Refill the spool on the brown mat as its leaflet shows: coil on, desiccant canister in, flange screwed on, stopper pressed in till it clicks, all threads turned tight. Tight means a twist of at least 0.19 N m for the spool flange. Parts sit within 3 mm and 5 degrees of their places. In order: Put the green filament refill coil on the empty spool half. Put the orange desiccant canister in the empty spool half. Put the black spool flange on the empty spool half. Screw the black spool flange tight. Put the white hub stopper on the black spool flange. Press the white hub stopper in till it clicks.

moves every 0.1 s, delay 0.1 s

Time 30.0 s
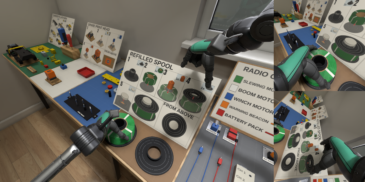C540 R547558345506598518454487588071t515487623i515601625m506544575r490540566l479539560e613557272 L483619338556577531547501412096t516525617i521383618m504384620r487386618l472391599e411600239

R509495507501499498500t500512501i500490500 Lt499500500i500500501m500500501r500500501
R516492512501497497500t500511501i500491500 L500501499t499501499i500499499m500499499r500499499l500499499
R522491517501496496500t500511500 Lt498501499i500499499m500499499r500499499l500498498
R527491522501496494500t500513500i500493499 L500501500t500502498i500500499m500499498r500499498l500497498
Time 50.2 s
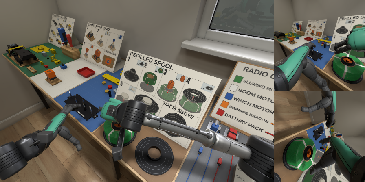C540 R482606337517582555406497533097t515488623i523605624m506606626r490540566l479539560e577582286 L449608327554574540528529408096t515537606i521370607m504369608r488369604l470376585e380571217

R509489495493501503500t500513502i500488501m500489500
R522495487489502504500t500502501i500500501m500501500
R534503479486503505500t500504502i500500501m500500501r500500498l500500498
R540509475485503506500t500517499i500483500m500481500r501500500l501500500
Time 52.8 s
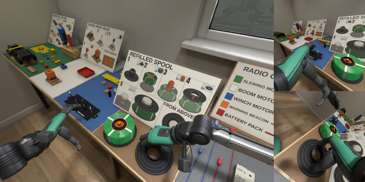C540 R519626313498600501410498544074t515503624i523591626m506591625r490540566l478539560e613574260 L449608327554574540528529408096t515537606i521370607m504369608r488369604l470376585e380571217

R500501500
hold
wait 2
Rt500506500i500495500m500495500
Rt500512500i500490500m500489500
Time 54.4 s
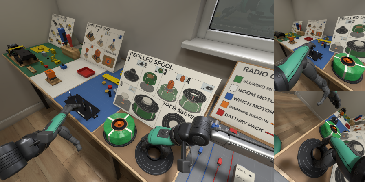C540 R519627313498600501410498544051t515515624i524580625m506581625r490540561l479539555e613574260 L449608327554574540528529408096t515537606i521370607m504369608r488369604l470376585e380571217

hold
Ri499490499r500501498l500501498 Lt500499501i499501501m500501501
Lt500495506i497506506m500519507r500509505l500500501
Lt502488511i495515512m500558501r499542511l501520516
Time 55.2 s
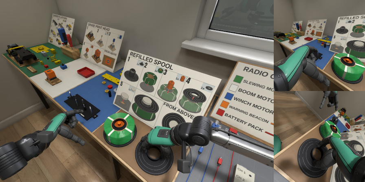C540 R519627313498600501410498544051t515514624i524580625m506580625r490541557l478541551e613574260 L449608327554574540528529408079t516516621i516392622m506453584r489454586l477450592e380571217

Li500501501m500502494l501504483
Ll501500498
Lt499497501i500511502r501500496l501500497
R500494500 L503502500500499500500t499492501i499512502
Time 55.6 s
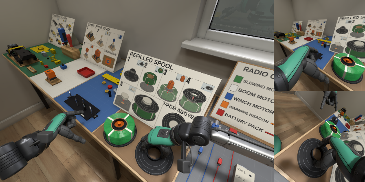C540 R519627313498600501410498544051t515514624i524580625m506580625r490542556l478542551e613574260 L449608327554574540528529408072t516512623i515394624m506456574r490459570l479461563e380571217

R500487499 L505505499500498500500t500487501i500511501
R501478500 L507507499500497500500t500487500i500510500
R499471502e502490507 L509508499500496500500t500488500i500512500
R488468509e492497517 L512511499500495500500t500488500i500512500
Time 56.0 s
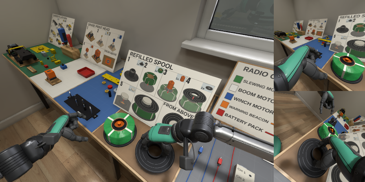C540 R519621313498600501410498544051t515514624i524580625m506580625r490542556l478542551e614573260 L451610327553574542531529409049t515498624i515411625m506456574r491459566l479461560e382575216

R475470517 L515513499500494500500t500486500i500512500
R465477524 L516514499500493500500t500488500i500512500
R460483528 L515514499500493500500t500490500i500512500
R458486530 L514513499500494500500t500491500i500511500
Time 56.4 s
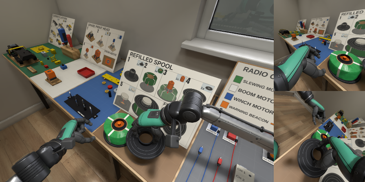C540 R508610321498600500410498544051t515514624i524580625m506580625r490542556l478542551e606575270 L456616327549574546539529413026t515483624i515426625m506456574r491459566l479461560e391586215

R458486530 L513511498500495500500t500491500i500505500
R458487529 L510509499500496500500t500501500
R461490527 L508507499500497500500t501490498i502513497m500500499r500500499l500500499
R470501521 L505505499500497500500t500499500i500502500m500500501r499500500l500499500e507506500
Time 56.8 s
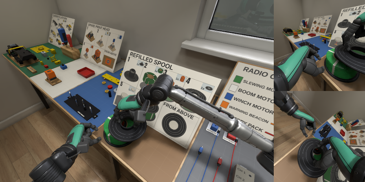C540 R490605333499600500410499544051t515514624i524580625m506580625r490542556l478542551e587577284 L461620327546574549545528416016t515476624i515434626m506456574r491459566l479461560e400595213

R480512514 L503503499t500496500l500499500e504504501
R491515507 L502501500t500495499i500503499m500500499
R498511502 L502501500500499500500t501481494i502518493m500500497r500500497l500500498
R500505500 Lt500499500i500501500m500500499r501500500l500501500
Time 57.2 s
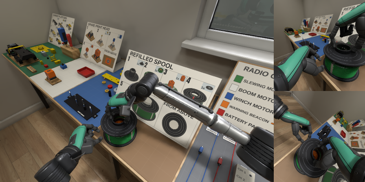C540 R483608338499600500410499544051t515514624i524580625m506580625r490542556l478542551e577578288 L462621327544574550547528417005t516469623i516441624m506456574r490459566l479460559e402597213

R501503499 Lt499506502i498491503m500500501r500500501
R500501499 L500500500i498488504m500500502
hold
Li500498500
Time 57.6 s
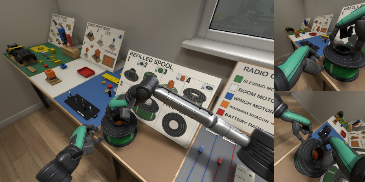C540 R483610338498600501410498544051t515514624i524580625m506580625r490542556l478542551e577579288 L462622327544574551548528417009t515470624i515437626m506456574r490460566l478461559e403597213

R500499500500499500500
hold
hold
R500502500501500500500 L503501502
R500505500 L507503505
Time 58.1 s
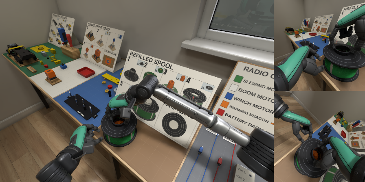C540 R483610338498600501410498543051t515514624i524580625m506580625r490542556l478542551e577578288 L462621327544574551548528417010t515471624i515436625m506456574r490460566l478461559e403597213

R501506500 L508505506
R501505501 L506506505
L503506503
R500501500 L502505501
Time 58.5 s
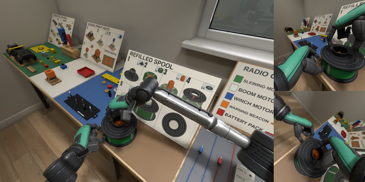C540 R483612338498600501410498543051t515514624i524580625m506580625r490542556l478542551e577579287 L464623329544574551548528417010t515471624i515436625m506456574r490460566l478461559e406600214

L501505501
L501505501
Lt501500500
hold
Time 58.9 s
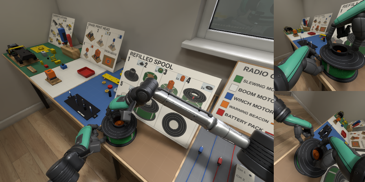C540 R483612338498600502410498543051t515515624i524580625m506580625r490542556l478542551e577579287 L465625330544574551548528417009t515470624i515436625m506456574r490460566l478461559e407600215

hold
R500500500500523500500 Lt500501501
R500501500500545499500
R500500500500555500500 L501503501
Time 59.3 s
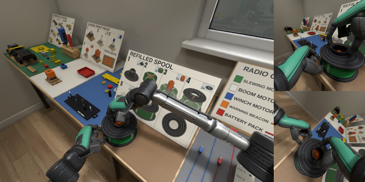C540 R483612338499600502421498561051t515515624i524580626m507580625r490542556l478542551e577580287 L465625330544574551548528417008t516470624i515436625m506456574r490460566l478461559e407600215

R501500501500553500500
R501500501501535500500 Lt500502501
Ri498489498r500501500 Lt499503501
L501503502500500501500
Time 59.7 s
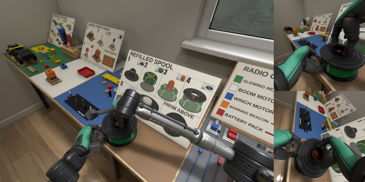C540 R483612338499600502468497595051t516515624i524580626m507580625r490542556l478542551e570586285 L465625330544574551548528417008t516469624i515436625m506456574r490460566l478461559e407600215

hold
Lt499504500
Rt500516498i499492499m500492498 Lt498504500
R500498500t500505500i500498500m500498500 L501503501
R501496500t500499500i500501500m500501500
Rt500499500i500501500m500501500
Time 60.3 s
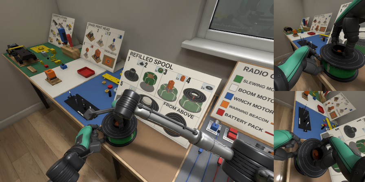C540 R483612338500600502469498595052t516514624i524580625m507581625r490543556l478542551e569586285 L465625330544574551548528417009t516470624i515436625m506456574r490460566l478461559e407600215

Rt500498500i500502500m500501500 Lt498504501
Rt500498500i500502500m500502500
R500500501499495500500t500494500i499506500m500506500r500499502l500499501
R500500501499476500500t499491500i499508500m500508500r500497503l500498504e516491502
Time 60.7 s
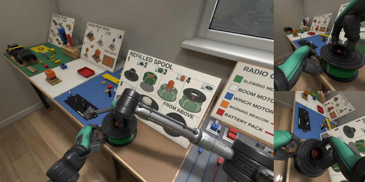C540 R483611338500600503468497595057t516512625i524583625m507583626r490543556l478542551e569585285 L465625330544574551548529417009t516470624i515436625m506456574r490460566l478461559e407600215

R500501501500456500500i500506500r500498506l501497504
R500500500500446501500i500502500r500499505l501499505 Lt497505501
R501499501501449503500t500499500
R505494505505468509500r500500502l500500503
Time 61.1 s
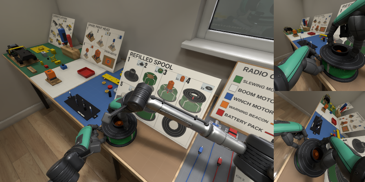C539 R483612338500600502426499567073t515503625i524590625m507591626r490540562l479539555e576581287 L465625330544574551548529417009t515470624i515436625m506456574r490460566l478461559e407600215

R509492509508488515500r500500502
R512493511508498518500r500500502l500500502
R512496510508500519500r500500502
R510500502509500519500r500500502
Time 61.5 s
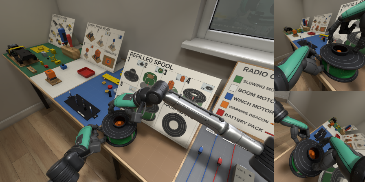C539 R485609342482598510412479542073t515503625i524590625m507591626r490540564l478539558e585581283 L465625330544574551548529417009t515470624i515436625m506456574r490460566l478461559e407600215

R506501491509500517500m500499500
R496501475507500514500
R484501465504500510500 Lt497506501
R469501469502500506500
